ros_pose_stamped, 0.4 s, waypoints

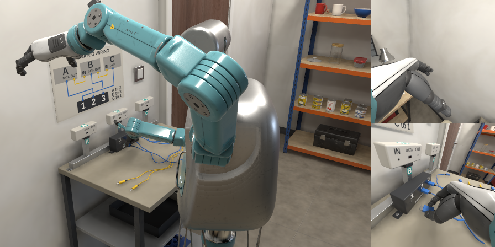R 453 -530 63, 47 -21 -86, -41 -91 0, 4, tips 16 33 124, 19 58 126, 7 45 62. L 450 221 649, 41 -65 -64, -85 -52 -1, 96, tips 15 12 123, 21 -106 124, 4 -106 125. Base. Camera 56 1023 860, 7 -92 -39, -100 -8 2
right_pose: {position: {x: 0.4531, y: -0.5304, z: 0.0632}, orientation: {x: 0.943, y: -0.200, z: 0.262, w: 0.054}}
right_gripper: {position: 0.0041}
right_thumb: {thumb_x: 0.0159, thumb_y: 0.0327, thumb_z: 0.1240}
right_index: {index_x: 0.0193, index_y: 0.0583, index_z: 0.1258}
right_middle: {middle_x: 0.0068, middle_y: 0.0453, middle_z: 0.0624}
left_pose: {position: {x: 0.4499, y: 0.2207, z: 0.6494}, orientation: {x: 0.789, y: -0.445, z: 0.373, w: 0.202}}
left_gripper: {position: 0.0960}
left_thumb: {thumb_x: 0.0151, thumb_y: 0.0119, thumb_z: 0.1231}
left_index: {index_x: 0.0212, index_y: -0.1056, index_z: 0.1243}
left_middle: {middle_x: 0.0041, middle_y: -0.1062, middle_z: 0.1253}
base: {forward: 0.0000, left: 0.0000, turn_left: 0.000}

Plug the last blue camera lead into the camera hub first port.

right_pose: {position: {x: 0.4716, y: -0.5528, z: 0.0522}, orientation: {x: 0.934, y: -0.237, z: 0.257, w: 0.067}}
right_gripper: {position: 0.0000}
right_thumb: {thumb_x: 0.0202, thumb_y: 0.0648, thumb_z: 0.1090}
right_index: {index_x: 0.0220, index_y: 0.0262, index_z: 0.1085}
right_middle: {middle_x: 0.0067, middle_y: 0.0454, middle_z: 0.0624}
left_pose: {position: {x: 0.4495, y: 0.2202, z: 0.6491}, orientation: {x: 0.789, y: -0.445, z: 0.373, w: 0.202}}
